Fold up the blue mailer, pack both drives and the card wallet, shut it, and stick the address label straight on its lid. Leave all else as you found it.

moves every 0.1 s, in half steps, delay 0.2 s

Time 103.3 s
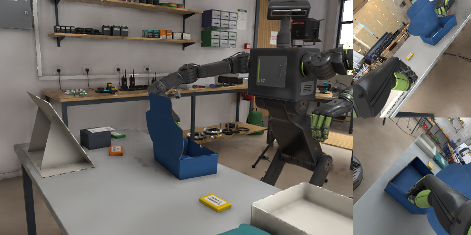C511 R497587560499600499558499418000t515545623i523550625m504550624r487551622l472553609e516524641 L617565486483599496597517518000t515457623i522449626m504451625r487449622l473447609e711489517

Rt503505498m500500499r500499500l500498500
R498534508m500500499
R498522508t502497500i500503500m500506501r499506501l498505501 Lm501500500
R498506508t502482502i501517502m500513501r499523502l498518502 Li499502500
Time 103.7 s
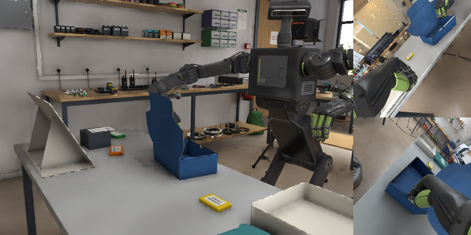C511 R497587560499600498558499418000t513545624i521550626m504552625r487549622l473551609e516524641 L618565486483598496597517518000t514458623i522449625m504451625r487449622l473447609e711489517

R498490508t502473501i500528500m500524501r498532501l499526501e496486505
R500476507t501475500i501527500r501520499l502524499 Lt500498499
R502474503i499516499m500514500r502508498 Li500503499
Rr502504498l502507498
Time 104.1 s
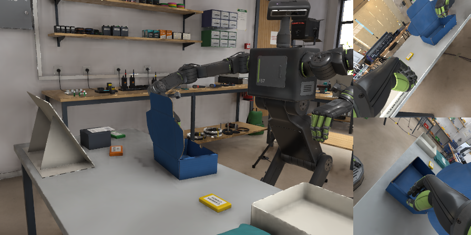C511 R497587560500600500558501419021t515529625i521564627m504565625r486569624l470566612e515523642 L617565486483599497597517518000t514459623i521448626m504450625r487449622l473447609e711489517

Ri500501500 Lt501498500
hold
hold
hold
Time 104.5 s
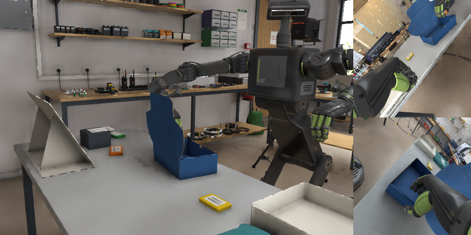C511 R497584561499600500558501419050t515514624i521580626m504579625r488579622l473581609e515521642 L617565486483599497597517518000t514459623i522449626m505450625r487449622l473447609e712489517

R500498504
R501498506 L501496506
hold
Lt500497499
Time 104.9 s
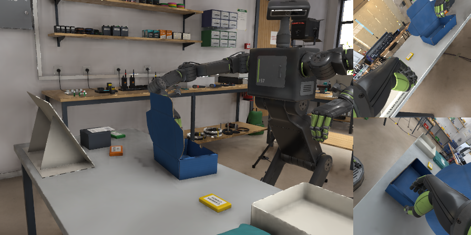C511 R497584561499600500558501419050t515514624i521579626m504579625r488580621l473582609e515521642 L617565486483599497597517518000t515459624i522449626m505450625r487449622l473447609e711489517

L501498502
Li499503499
R498488520500508500500t500489501i500512500m500512500r500511500l500508500 L492502498500496500500t501501501i499499500m499497501r500496501l499497501
R489472550500524500500t500486501i500515500m500515500r500514500l500511499 L475506493501490497500t500517503i501482503m499486502r499486502l497483503
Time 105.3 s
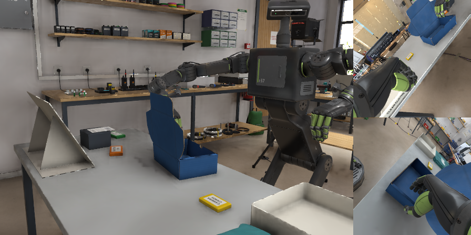C511 R497584561499600500558501419050t515514624i521579626m504579625r488580621l473582609e515521643 L617565486483599497597517518000t515458624i522449626m505450625r487449622l473447609e712489517

R477462569499534498500t500488500 L463510491501488495500t500534502i500470502m499469502r499468501l498471501
R471466570499536498500l500505498e493472585 L457510493502486496500t500536500i500463499m500467500r500467499l500468498
R466474561499536498500e499472574 L457510490502484496500i499476497l501480497
R460478555500536500500 L460510486501484497500i500487497m501485498r501487498l502487496
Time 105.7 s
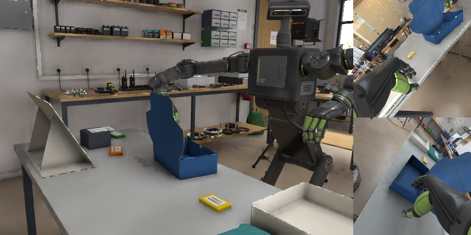C511 R494579571500600500542500409077t515501625i521593626m504593626r488594621l473592608e513518656 L611567484486599496596514525038t515481627i522427629m503429627r486427624l470425612e707488512

R457486550500536500500 L462512485501484497500i500496499
R453484543498536501500l499503499 L461508483501484497500
R451494540499536498500 L460510486501486495500
R450496533499536498500 L458510487501486495500
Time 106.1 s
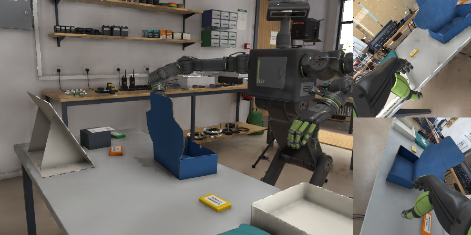C511 R485575583499600500515500401079t515500624i521594626m504594625r488594621l473592608e513513670 L602570481489599497592512537075t515498625i521408625m504408625r487408622l473409609e702500506

R451498528500536500500 L458510487501484497500
R453498522500536500500 L460510486501484497500
R454496520500536500500e499482503 L460510486500486496500
R458498515500536500500e500482496 L460510486500486496500
